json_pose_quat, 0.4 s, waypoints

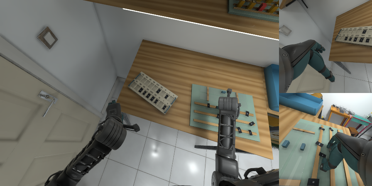R 253 -587 35, 24 -13 -96, -69 -72 -7, 27, tips 16 18 107, 16 76 108, 7 44 74, -10 40 66. L 368 48 179, 0 0 -100, -100 0 0, 96, tips 15 12 123, 21 -106 124, 4 -106 125, -13 -107 122. Base. Head -15 66. Camera 217 -16 756, 39 -11 -92, -27 -96 0
{"right": {"position": [0.253, -0.587, 0.035], "rotation": [0.016, 0.918, -0.371, 0.136], "gripper": 0.027, "thumb": [0.016, 0.018, 0.107], "index": [0.016, 0.076, 0.108], "middle": [0.007, 0.044, 0.074], "ring": [-0.010, 0.040, 0.066]}, "left": {"position": [0.368, 0.048, 0.179], "rotation": [0.000, -0.707, 0.707, 0.000], "gripper": 0.096, "thumb": [0.015, 0.012, 0.123], "index": [0.021, -0.106, 0.124], "middle": [0.004, -0.106, 0.125], "ring": [-0.013, -0.107, 0.122]}, "base": [0.000, 0.000, 0.000], "head": [-0.269, 1.160]}

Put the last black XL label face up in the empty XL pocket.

{"right": {"position": [0.254, -0.587, 0.031], "rotation": [0.019, 0.924, -0.358, 0.132], "gripper": 0.020, "thumb": [0.017, 0.023, 0.107], "index": [0.016, 0.071, 0.108]}, "left": {"position": [0.368, 0.047, 0.179]}, "base": [0.000, 0.000, 0.001]}
